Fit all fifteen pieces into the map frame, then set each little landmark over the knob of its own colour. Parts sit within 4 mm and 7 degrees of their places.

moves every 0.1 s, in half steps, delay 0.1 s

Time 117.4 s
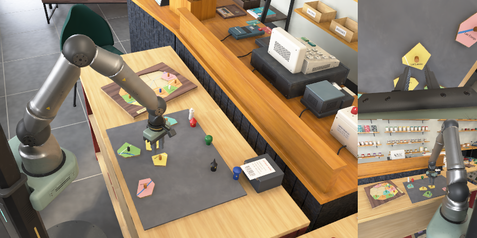C541 R482770513500600500434500425030e426643494

hold
R500502500
R505512496
R510526492500502500500
R509538491e528518508
R508542493
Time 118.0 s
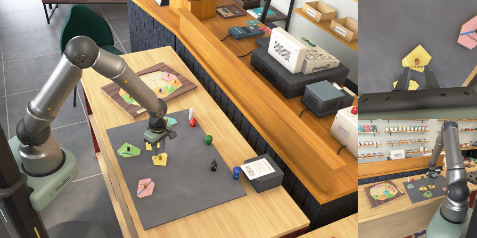C541 R483773512500600500433500426030e429645494

R507532496
R503520497
R502510499
hold
R500500500
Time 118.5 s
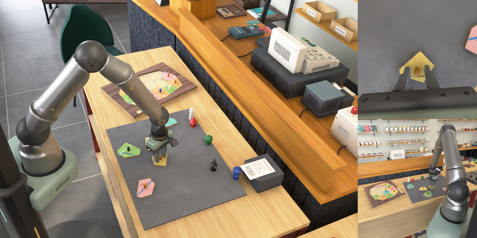C541 R485781511500600500433500426030e434649495

R498500501500500500470
R500500500
hold
hold
hold
